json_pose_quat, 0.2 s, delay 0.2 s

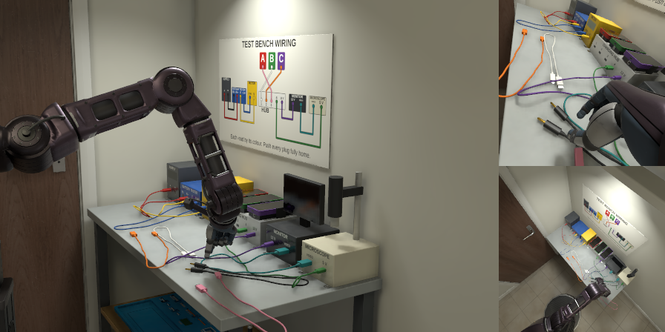R 195 -542 55, 14 27 -95, 90 -44 1, 11, tips 12 23 104, 13 56 105, 5 37 62, -8 34 55, -18 33 50. Base. Camera -1114 -300 523, 95 -25 -19, -25 -97 0
{"arm": {"position": [0.195, -0.542, 0.055], "rotation": [0.079, -0.837, -0.525, -0.132], "gripper": 0.011, "thumb": [0.012, 0.023, 0.104], "index": [0.013, 0.056, 0.105], "middle": [0.005, 0.037, 0.062], "ring": [-0.008, 0.034, 0.055], "little": [-0.018, 0.033, 0.050]}, "base": [0.000, 0.000, 0.000]}

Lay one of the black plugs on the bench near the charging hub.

{"arm": {"position": [0.202, -0.526, 0.031], "rotation": [0.082, -0.847, -0.508, -0.135], "gripper": 0.004, "thumb": [0.013, 0.026, 0.104], "index": [0.013, 0.052, 0.105], "middle": [0.005, 0.036, 0.062], "ring": [-0.008, 0.035, 0.055], "little": [-0.018, 0.032, 0.050]}}
